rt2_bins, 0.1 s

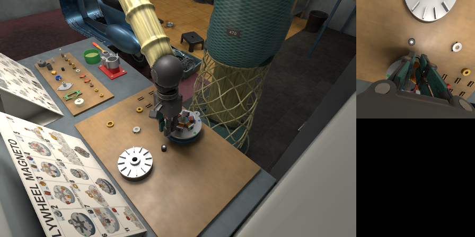R 708 -35 91, 1 0 -100, -33 -94 -1, 13. Base. Camera 1115 207 655, -60 -30 -74, -48 88 3

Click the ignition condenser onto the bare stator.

0 128 128 128 128 128 128 255 128 128 128
